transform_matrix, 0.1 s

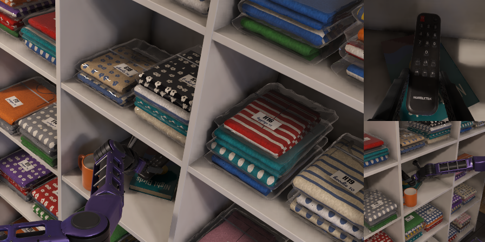R 767 -5 64, 78 0 -62, 1 -100 0, 45. Camera -165 -727 1094, 67 46 -58, 64 -76 13
matrix: 0.620 0.006 0.785 0.767 0.005 -1.000 0.004 -0.005 0.785 0.001 -0.620 0.064; gripper: 0.045

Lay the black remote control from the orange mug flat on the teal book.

matrix: 0.617 0.004 0.787 0.768 -0.001 -1.000 0.006 -0.005 0.787 -0.005 -0.617 0.064; gripper: 0.035
